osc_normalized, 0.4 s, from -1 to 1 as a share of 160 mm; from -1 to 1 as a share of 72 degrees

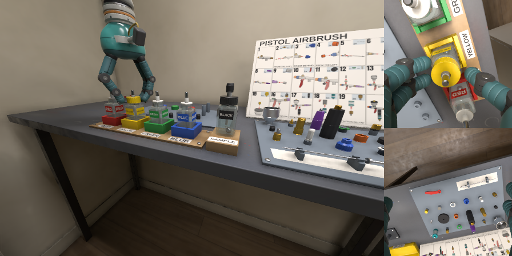R 352 -119 260, 0 0 -100, 0 100 0, 126, tips 0 -75 146, 12 74 147, -12 74 147. L 358 366 84, -1 0 -100, -98 19 1, 38, tips 0 28 145, 12 -27 146, -12 -27 147. Base. Head 34 20. Camera 169 52 122, 77 53 -35, 56 -83 0

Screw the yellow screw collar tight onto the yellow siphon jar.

[0.000, 0.000, 0.000, 0.000, 0.000, 0.000, -1.00, 0.000, 0.000, 0.000, 0.000, 0.000, 0.000, 0.000, 0.000, 0.000, 0.002, -0.010, 0.003, 0.007, 0.004, 0.688, 0.40, 0.000, 0.000, 0.000, 0.000, 0.000, 0.000, 0.000, 0.000, 0.000, 0.000, 0.000, 0.000, 0.000, 0.000]
